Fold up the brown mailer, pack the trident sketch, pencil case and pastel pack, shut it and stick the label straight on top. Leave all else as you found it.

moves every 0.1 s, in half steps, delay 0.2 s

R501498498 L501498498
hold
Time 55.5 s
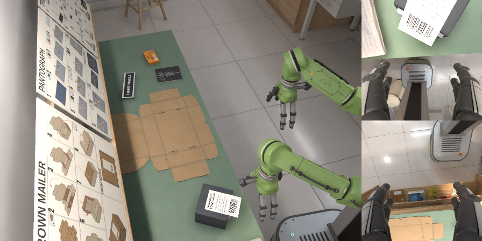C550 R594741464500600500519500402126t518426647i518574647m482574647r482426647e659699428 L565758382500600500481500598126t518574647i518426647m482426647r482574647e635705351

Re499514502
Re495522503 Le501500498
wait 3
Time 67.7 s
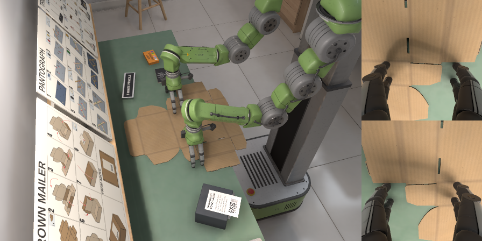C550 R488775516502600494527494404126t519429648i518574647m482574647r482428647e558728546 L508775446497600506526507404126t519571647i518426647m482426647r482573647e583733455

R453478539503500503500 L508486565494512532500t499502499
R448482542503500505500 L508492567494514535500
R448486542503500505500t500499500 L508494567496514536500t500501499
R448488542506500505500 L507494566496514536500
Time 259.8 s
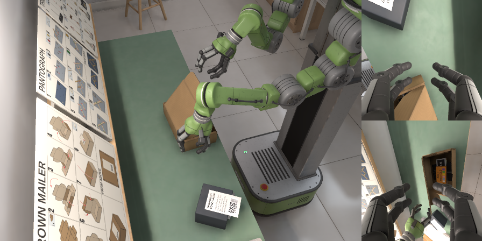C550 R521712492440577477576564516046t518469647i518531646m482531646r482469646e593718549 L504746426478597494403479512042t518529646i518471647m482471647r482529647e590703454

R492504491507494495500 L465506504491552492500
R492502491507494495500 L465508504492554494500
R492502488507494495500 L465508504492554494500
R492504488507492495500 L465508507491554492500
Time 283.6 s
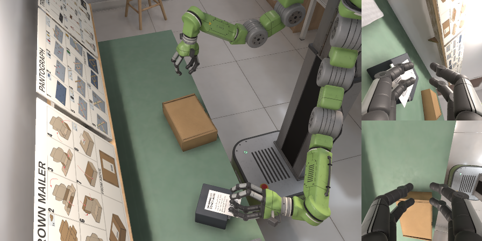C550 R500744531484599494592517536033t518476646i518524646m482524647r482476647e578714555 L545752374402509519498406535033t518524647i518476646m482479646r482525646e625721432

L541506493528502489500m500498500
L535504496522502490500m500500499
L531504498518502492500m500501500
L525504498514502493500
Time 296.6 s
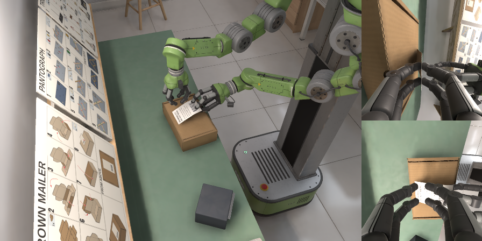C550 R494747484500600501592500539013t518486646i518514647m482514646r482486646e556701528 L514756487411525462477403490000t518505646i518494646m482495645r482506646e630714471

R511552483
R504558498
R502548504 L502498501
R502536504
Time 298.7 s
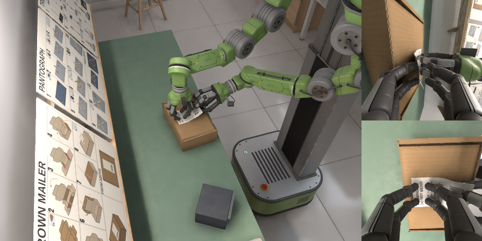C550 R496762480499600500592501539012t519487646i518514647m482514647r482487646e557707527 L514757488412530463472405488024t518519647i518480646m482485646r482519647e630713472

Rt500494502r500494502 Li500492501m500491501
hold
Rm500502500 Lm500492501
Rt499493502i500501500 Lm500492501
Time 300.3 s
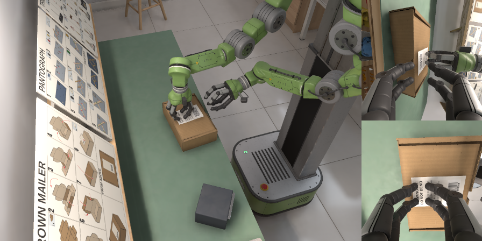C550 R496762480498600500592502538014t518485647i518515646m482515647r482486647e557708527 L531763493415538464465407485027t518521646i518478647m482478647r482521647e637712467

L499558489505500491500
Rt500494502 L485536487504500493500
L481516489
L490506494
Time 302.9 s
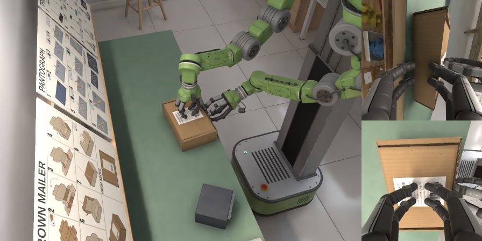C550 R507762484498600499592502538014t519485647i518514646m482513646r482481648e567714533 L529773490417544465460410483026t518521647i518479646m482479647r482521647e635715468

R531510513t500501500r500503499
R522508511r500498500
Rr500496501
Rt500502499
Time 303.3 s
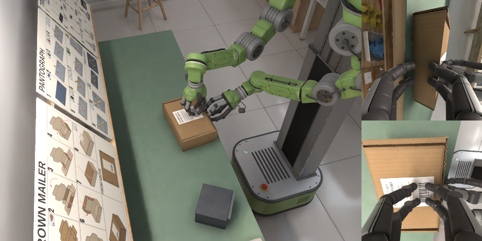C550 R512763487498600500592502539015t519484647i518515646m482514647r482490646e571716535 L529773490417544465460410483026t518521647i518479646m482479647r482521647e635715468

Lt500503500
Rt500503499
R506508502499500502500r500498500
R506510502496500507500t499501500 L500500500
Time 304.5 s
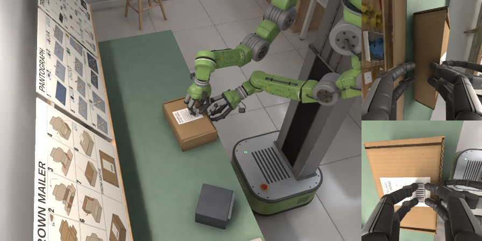C550 R513763487487599495591514538012t518486647i518513645m482513646r482485647e577721539 L529773491417544465460410483028t518523647i518479646m482479647r482521647e635715468

R500510500501500498500t500497500i500506502m500507502r500497500
R502490501505500491500t500492500i500513502m500514502r500492500 Lt500500499
R500466506508500481500t500487500i500521502m500522502r500487500 L501500498t500499499
R491448526507500482500t500484500i500524500m500524500r500483500 L517496501
R481448553506500487500i500512499m500512499 L536490501501498498500
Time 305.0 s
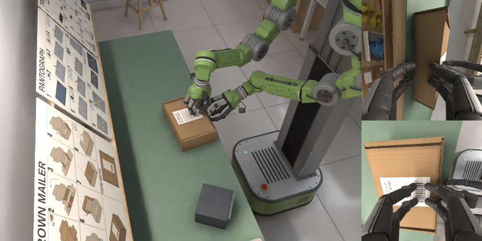C550 R514761487492600497592509539025t518480647i518521647m482521647r482481647e574718537 L529774490417544465460410483027t518522647i518479646m482479647r482521647e635715468

R475458576i500503499m500503499 L539474476501492498500
R470466587m500498500 L534458442501484498500
R465472591i500498500m500498500e490476533 L528450424501480498500e539484473
R462474591501500498500 L525448421500480497500e542496475
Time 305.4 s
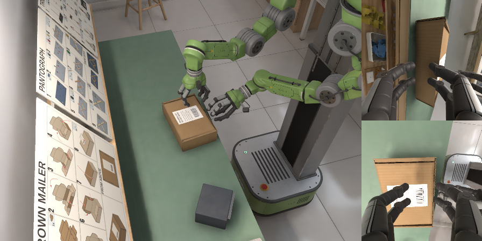C550 R509752499499600500592501539054t518466647i518536647m482536647r482466647e571712541 L535770487419545462459411481027t518521646i518479646m482479647r482521647e641712463

R462474591 L522448419500480497500e545508481
R462474591e488472532 L520450418500482497500e546514486
R463474589 L518450418503482497500e544512495
R467472585e487466528 L516448416504482495500e539514507
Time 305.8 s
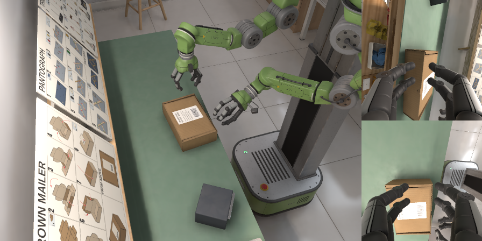C550 R500746520500600500592500539053t518466647i518535647m482535647r482466647e568706548 L540759468426548452460412474027t518521646i518479646m482479647r482521647e650712459

R480484557e492476519 L515450415504484493500e533516517
L512454421504486493500e523516522
L507470448501490496500
R501498498 L503486479
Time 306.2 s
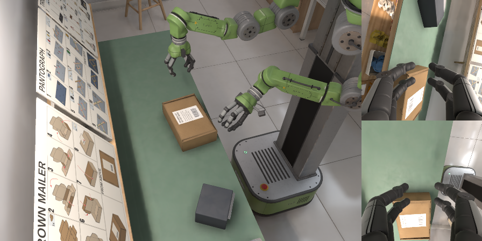C550 R496743531500600500592500539053t518466647i518535647m482535647r482466647e566702552 L543750453433552447459415467027t518521646i518479646m482479647r482521647e658715461

hold
hold
hold
hold
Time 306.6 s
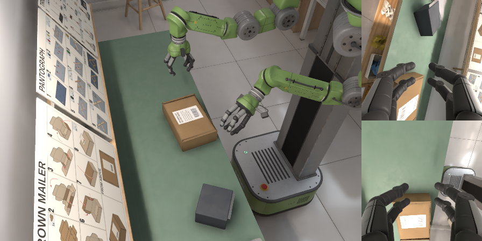C550 R495743531500600501592500539053t518466647i518535647m482535647r482466647e566702552 L543747449435553445459415466027t518521646i518479646m482479647r482521647e658715462

R501498498
R503498497 L504500501
hold
hold
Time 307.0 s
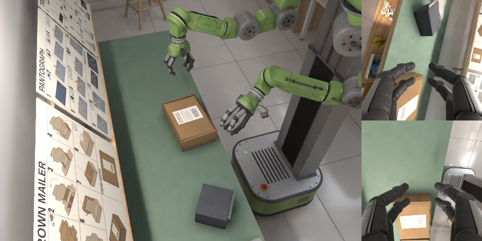C550 R496743531500600501592500539053t518466647i518535647m482535647r482466647e566702552 L543747449435553445459415466027t518521646i518479646m482479647r482521647e658715462

hold
hold
hold
hold
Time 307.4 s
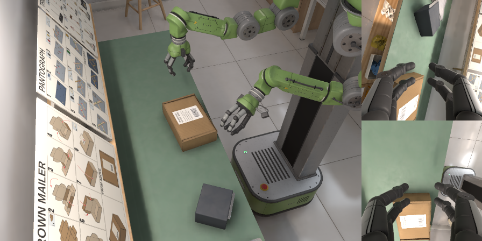C550 R496743531500600501592500539053t518466647i518535647m482535647r482466647e566702552 L543747449435553445459415466027t518521646i518479646m482479647r482521647e658715462

hold
hold
hold
hold
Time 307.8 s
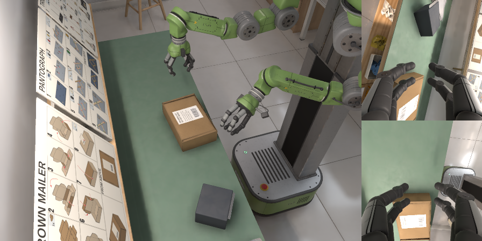C550 R496743531500600501592500539053t518466647i518535647m482535647r482466647e566702552 L543747449435553445459415466027t518521646i518479646m482479647r482521647e658715462

done
